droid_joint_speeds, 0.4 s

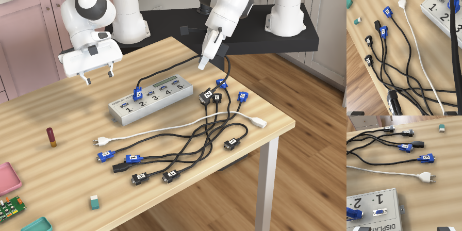R joints -33 22 34 118 88 12 -113, 713 -384 958, 67 35 -66, 43 -90 -5, 66. L joints 14 39 18 81 10 31 -79, 773 -39 1036, 33 -47 -82, -92 2 -39, 80. Camera 2045 -56 1852, -78 -5 -63, -2 100 -6

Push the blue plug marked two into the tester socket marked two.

[0.04, 0.06, -0.02, -0.09, -0.13, 0.05, 0.13, 0.18, 0.00, 0.00, 0.00, 0.00, 0.00, 0.00, 0.00, 0.00]
